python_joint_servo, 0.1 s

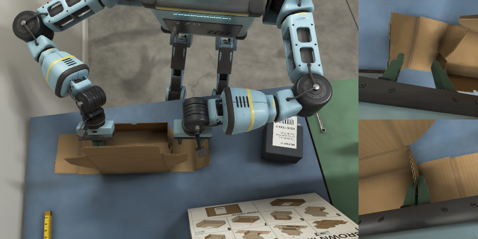R joints 91 64 -79 117 43 -59 56, 555 -292 42, 62 9 -78, 14 -99 0, 2. L joints 115 15 -89 94 86 -87 87, 485 4 93, 2 -6 -100, 14 -99 6, 57. Torso joints 387. Base. Camera 836 39 1098, -38 -7 -92, -13 99 -3
right.servo_j([1.596, 1.113, -1.373, 2.049, 0.742, -1.025, 0.973])
right.gripper.move(0.002)
left.servo_j([2.003, 0.269, -1.547, 1.645, 1.509, -1.520, 1.516])
left.gripper.move(0.057)
torso.move(0.387)
base.move(0.000, 0.000, 0.000)

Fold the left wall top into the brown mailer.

right.servo_j([1.581, 1.092, -1.389, 2.001, 0.750, -1.002, 0.957])
right.gripper.move(0.000)
left.servo_j([2.006, 0.344, -1.528, 1.715, 1.520, -1.527, 1.514])
left.gripper.move(0.037)
